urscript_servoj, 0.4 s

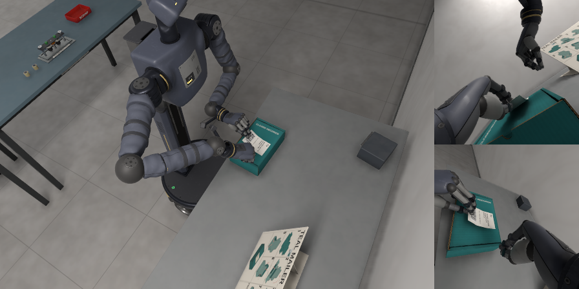R joints 93 64 -113 124 64 -32 22, 456 -161 148, 5 7 -100, 65 75 9, 0, tips 14 40 125, 23 47 125, 6 50 125, -10 41 62, -21 39 56. L joints 8 21 -77 116 -78 -70 84, 394 -27 113, 82 -13 -56, -56 9 -83, 0, tips 16 -41 124, 23 -52 124, 7 -51 125, -10 -43 56, -22 -41 51. Torso joints 749. Base. Camera 793 -762 1255, -36 45 -82, 86 50 -10
servoj([1.6179, 1.1152, -1.9681, 2.1660, 1.1180, -0.5601, 0.3906]) # right
rq_move(255) # right
set_thumb([0.014, 0.040, 0.125]) # right
set_index([0.023, 0.047, 0.125]) # right
set_middle([0.006, 0.050, 0.125]) # right
set_ring([-0.010, 0.041, 0.062]) # right
set_little([-0.021, 0.039, 0.056]) # right
servoj([0.1395, 0.3675, -1.3508, 2.0249, -1.3641, -1.2300, 1.4609]) # left
rq_move(255) # left
set_thumb([0.016, -0.041, 0.124]) # left
set_index([0.023, -0.052, 0.124]) # left
set_middle([0.007, -0.051, 0.125]) # left
set_ring([-0.010, -0.043, 0.056]) # left
set_little([-0.022, -0.041, 0.051]) # left
set_torso([0.749])
set_base([0.000, 0.000, 0.0000])

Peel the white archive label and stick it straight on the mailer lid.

servoj([1.6179, 1.1157, -1.9677, 2.1674, 1.1162, -0.5610, 0.3922]) # right
set_thumb([0.014, 0.044, 0.123]) # right
set_index([0.024, 0.049, 0.125]) # right
set_middle([0.007, 0.048, 0.124]) # right
servoj([0.1184, 0.3608, -1.3286, 2.0525, -1.2536, -1.2309, 1.3832]) # left
rq_move(254) # left
set_thumb([0.017, -0.054, 0.119]) # left
set_index([0.022, -0.045, 0.120]) # left
set_middle([0.005, -0.042, 0.120]) # left
set_ring([-0.010, -0.042, 0.056]) # left
set_little([-0.021, -0.041, 0.052]) # left
set_base([0.000, 0.000, 0.0001])
